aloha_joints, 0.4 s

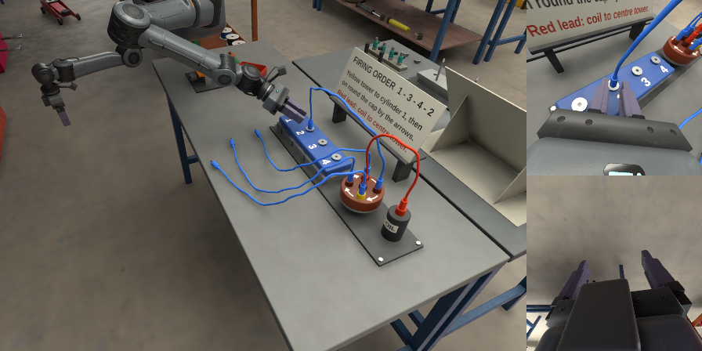R joints 26 -3 -6 73 2 -100 5, 577 -188 673, 0 0 -100, 0 -100 0, 94. L joints 102 20 116 137 -3 -27 89, -43 677 911, -52 69 -50, 81 59 -2, 22. Torso joints 300. Base. Camera 608 1390 1553, -42 -59 -69, -82 58 0
[1.784, 0.346, 2.027, 2.393, -0.044, -0.471, 1.549, 0.24, 0.457, -0.046, -0.105, 1.278, 0.030, -1.737, 0.085, 1.00, 0.300, 0.000, 0.000, 0.000]

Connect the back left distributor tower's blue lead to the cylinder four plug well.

[2.122, 0.298, 1.734, 2.476, 0.301, -0.314, 0.876, 0.34, 0.456, -0.046, -0.105, 1.281, 0.030, -1.740, 0.085, 1.00, 0.299, 0.000, 0.000, 0.000]
